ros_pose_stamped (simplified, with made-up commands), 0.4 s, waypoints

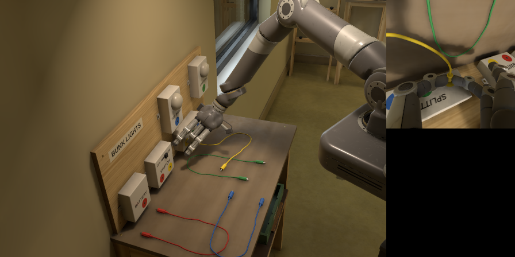R 731 132 61, 31 55 -77, -43 81 41, 6, tips 0 -17 158, 30 94 176, 0 12 161, -30 95 176. Camera -273 885 976, 66 -50 -56, -64 -76 -7
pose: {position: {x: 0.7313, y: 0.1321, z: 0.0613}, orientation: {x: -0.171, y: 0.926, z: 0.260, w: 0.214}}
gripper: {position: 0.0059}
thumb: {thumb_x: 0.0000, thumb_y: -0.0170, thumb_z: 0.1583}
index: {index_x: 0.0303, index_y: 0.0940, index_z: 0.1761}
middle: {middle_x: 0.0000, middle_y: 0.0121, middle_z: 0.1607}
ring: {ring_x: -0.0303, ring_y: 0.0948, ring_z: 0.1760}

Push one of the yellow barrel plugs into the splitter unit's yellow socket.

pose: {position: {x: 0.7283, y: 0.1330, z: 0.0553}, orientation: {x: -0.171, y: 0.927, z: 0.259, w: 0.213}}
gripper: {position: 0.0172}
thumb: {thumb_x: 0.0000, thumb_y: -0.0241, thumb_z: 0.1581}
index: {index_x: 0.0303, index_y: 0.0987, index_z: 0.1741}
middle: {middle_x: 0.0000, middle_y: 0.0191, middle_z: 0.1607}
ring: {ring_x: -0.0303, ring_y: 0.0993, ring_z: 0.1740}
